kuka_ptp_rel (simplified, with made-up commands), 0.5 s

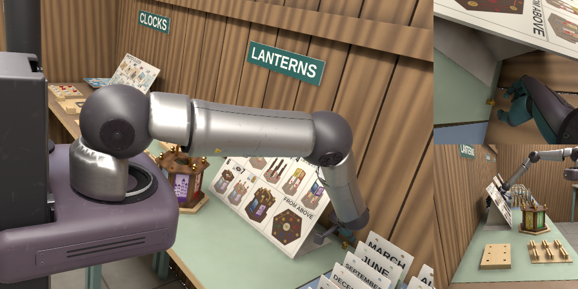R joints 17 90 28 51 -112 -21 3, 793 41 50, 66 -11 -74, 21 98 5, 17, tips 15 24 124, 15 70 126, 7 43 74, -10 40 66, -21 39 60. Torso joints 895. Base. Camera -83 -518 646, 50 78 -37, 87 -47 16

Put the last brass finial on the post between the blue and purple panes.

PTP_REL {A1 -0.59, A2 3.61, A3 -0.29, A4 -3.59, A5 0.06, A6 -1.58, A7 -0.93}
GRIP(16.6)
